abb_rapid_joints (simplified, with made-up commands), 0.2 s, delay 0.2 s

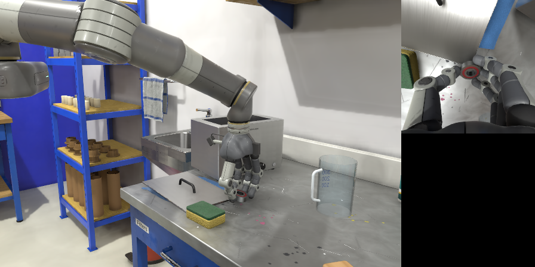R joints 50 96 70 82 110 -80 -159, 669 -92 812, 2 2 -100, 81 58 3, 41, tips 0 -28 175, 30 18 175, 0 37 179, -30 20 175. Torso joints 893. Camera 331 -926 1179, 26 94 -22, 96 -26 0
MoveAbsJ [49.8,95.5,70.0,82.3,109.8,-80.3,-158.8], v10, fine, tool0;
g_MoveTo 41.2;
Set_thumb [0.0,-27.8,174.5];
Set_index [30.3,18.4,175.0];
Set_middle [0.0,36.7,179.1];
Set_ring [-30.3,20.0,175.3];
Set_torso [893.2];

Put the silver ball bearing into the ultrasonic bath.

MoveAbsJ [50.5,92.8,71.6,84.5,112.6,-82.7,-157.4], v150, fine, tool0;
g_MoveTo 26.2;
Set_thumb [0.0,-16.9,171.8];
Set_index [30.3,19.3,176.0];
Set_middle [0.0,19.7,175.1];
Set_ring [-30.3,20.0,176.3];
Set_torso [890.4];
